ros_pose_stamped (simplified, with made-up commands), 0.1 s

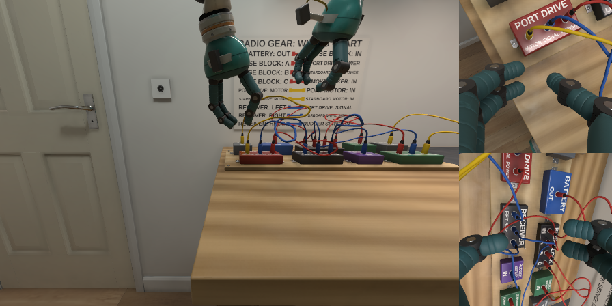R 571 -185 197, 40 14 -91, 90 15 42, 50, tips 0 -34 131, 12 33 132, -12 33 132. L 538 -21 124, 28 -26 -93, -48 -87 10, 22, tips 0 20 145, 12 -19 146, -12 -19 146. Base. Head 0 13. Camera 190 0 125, 98 0 -22, 0 -100 0
right_pose: {position: {x: 0.5708, y: -0.1854, z: 0.1975}, orientation: {x: 0.624, y: 0.751, z: 0.186, w: 0.112}}
right_gripper: {position: 0.0498}
right_thumb: {thumb_x: 0.0000, thumb_y: -0.0342, thumb_z: 0.1311}
right_index: {index_x: 0.0115, index_y: 0.0327, index_z: 0.1318}
right_middle: {middle_x: -0.0115, middle_y: 0.0326, middle_z: 0.1319}
left_pose: {position: {x: 0.5380, y: -0.0208, z: 0.1244}, orientation: {x: 0.952, y: -0.236, z: 0.169, w: 0.092}}
left_gripper: {position: 0.0221}
left_thumb: {thumb_x: 0.0000, thumb_y: 0.0203, thumb_z: 0.1454}
left_index: {index_x: 0.0115, index_y: -0.0191, index_z: 0.1462}
left_middle: {middle_x: -0.0115, middle_y: -0.0186, middle_z: 0.1460}
base: {forward: 0.0000, left: 0.0000, turn_left: 0.000}
head: {pan: 0.000, tilt: 0.219}

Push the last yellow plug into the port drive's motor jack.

right_pose: {position: {x: 0.5710, y: -0.1856, z: 0.1971}, orientation: {x: 0.624, y: 0.751, z: 0.185, w: 0.112}}
right_gripper: {position: 0.0499}
right_thumb: {thumb_x: 0.0000, thumb_y: -0.0343, thumb_z: 0.1311}
right_index: {index_x: 0.0115, index_y: 0.0328, index_z: 0.1317}
right_middle: {middle_x: -0.0115, middle_y: 0.0334, middle_z: 0.1320}
left_pose: {position: {x: 0.5381, y: -0.0209, z: 0.1243}, orientation: {x: 0.952, y: -0.236, z: 0.169, w: 0.092}}
left_gripper: {position: 0.0222}
left_thumb: {thumb_x: 0.0000, thumb_y: 0.0209, thumb_z: 0.1455}
left_index: {index_x: 0.0115, index_y: -0.0198, index_z: 0.1463}
left_middle: {middle_x: -0.0115, middle_y: -0.0190, middle_z: 0.1459}
base: {forward: 0.0000, left: -0.0001, turn_left: 0.000}
